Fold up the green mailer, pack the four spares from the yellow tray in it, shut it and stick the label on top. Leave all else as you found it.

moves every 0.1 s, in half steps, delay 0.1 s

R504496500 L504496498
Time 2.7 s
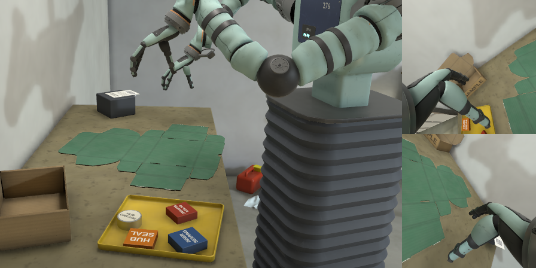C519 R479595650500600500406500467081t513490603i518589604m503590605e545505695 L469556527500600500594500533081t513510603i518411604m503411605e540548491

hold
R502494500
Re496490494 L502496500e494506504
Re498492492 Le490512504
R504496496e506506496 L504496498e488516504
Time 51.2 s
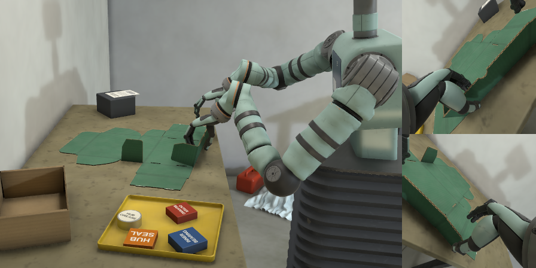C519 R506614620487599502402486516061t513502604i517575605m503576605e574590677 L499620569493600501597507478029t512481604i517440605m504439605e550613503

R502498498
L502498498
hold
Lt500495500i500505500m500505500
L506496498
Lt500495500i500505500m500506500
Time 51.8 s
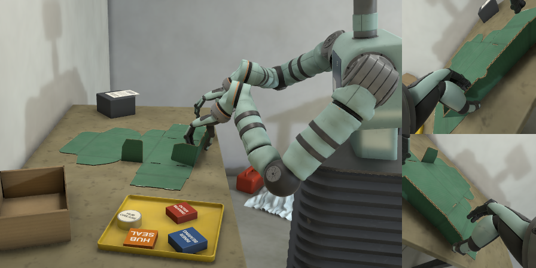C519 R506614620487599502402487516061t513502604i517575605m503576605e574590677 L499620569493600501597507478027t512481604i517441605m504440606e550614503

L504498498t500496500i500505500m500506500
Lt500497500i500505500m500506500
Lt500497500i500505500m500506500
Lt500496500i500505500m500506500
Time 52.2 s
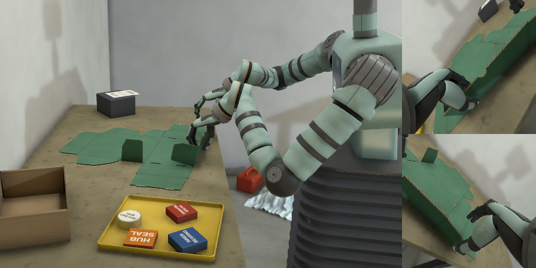C519 R506614620487599502402486516061t513502604i517575605m503576605e574590677 L500620569493600501597507478015t513475604i517448605m504448606e551614502

R502500498 Lt500496500i500505500m500506500
R502504498 Lt500496500i500506500m500506500
R500508500 Lt500496500i500506500m500505499
R500512500e500500500 Lt500496500
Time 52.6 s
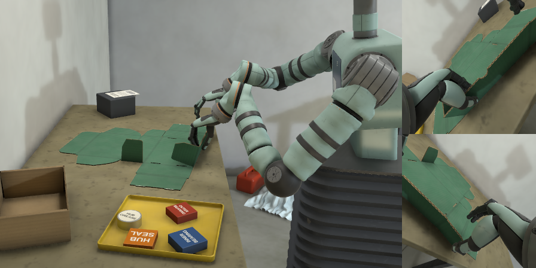C519 R506615620487599502402487516061t513502604i517575605m503576605e575590677 L500620569493600501597507478004t513471604i517454606m504455606e551614502

R500512498 L502500498t500496499i500504499
R500508498 L500502498t501486494i499510495m500506497
R500506500 L496502500t503477489i499515492m501508495
L492504500t503474487i499516491m501509495
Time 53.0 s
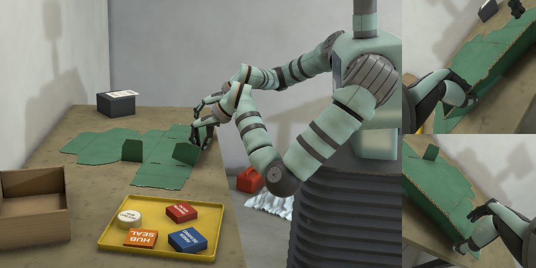C519 R506618620487599502402486516061t513502604i517575605m503576605e575590677 L500621569493600502597507478000t513469604i517457606m503457605e551614502

R502500498 L490506500
L492506500
Lt503476488
hold
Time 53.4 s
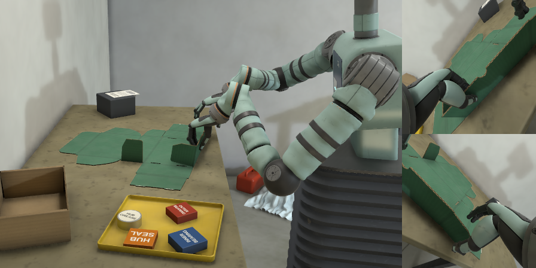C519 R506618620487599502402486516061t513502604i517575605m503576605e575591677 L498621569493600502597507478000t513468604i517458605m506458604e549613502

hold
hold
hold
R492494502 L500508500
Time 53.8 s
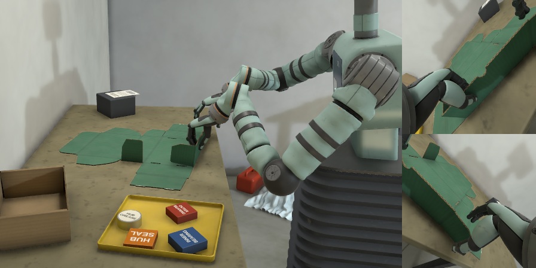C519 R506618620487599502402486516061t513502604i517575605m503576605e575591677 L498621569493600502597507478000t513468603i517458605m506458604e549613502

R484494504 L500510500
R484494504
R482494505
R470494507500500498500
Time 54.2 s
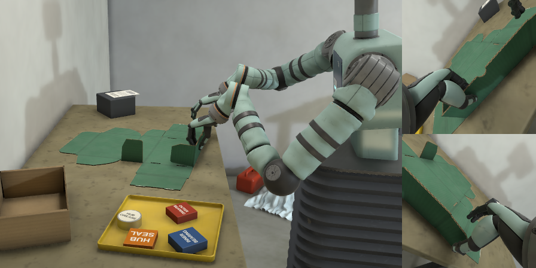C519 R503618621487599502402486516061t513502604i517575605m503576605e574590677 L498621569493600502597507478000t513468603i517458604m506458604e549613502

R456494509500500494500
R448494503498500492500
R446494494498500490500t500501500
R449496481500500490500 L502510498
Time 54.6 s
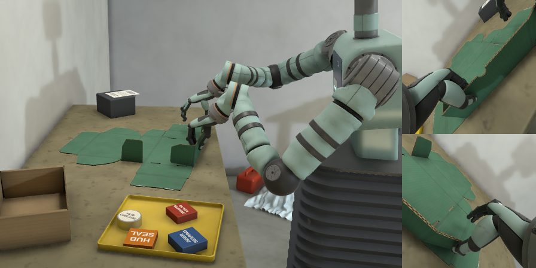C519 R492617622493600501401493516062t513501604i517575605m503576605e567587673 L497621569493600501597507478000t513467603i517458605m506458605e549613502

R455496469500500490500t500503500
R467496457498500490500
R477498449498500490500t500503500
R491500448498502490500t501503501
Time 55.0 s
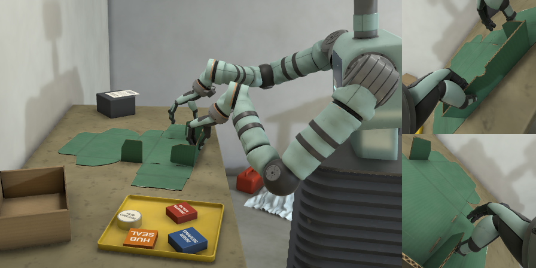C519 R484617613501600500401502516061t512502604i517575605m503576605e557586663 L497621569493600502597507478000t513467603i517458605m506458605e549613502

R501502448498502492500
R511502454500500492500
R517502463500500492500t502501500
R519502471498500494500
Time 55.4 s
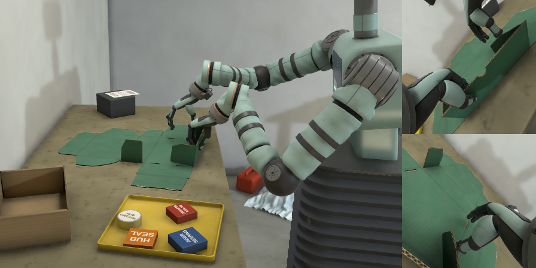C519 R486618604508600499402508516058t512505605i517575605m503576605e554586657 L498621569493600502597507478000t513467603i517458605m506458605e549613502

R517502479498500494500t502499500
R514502488t502498500
R508500492500500498500
R506498496t501497500
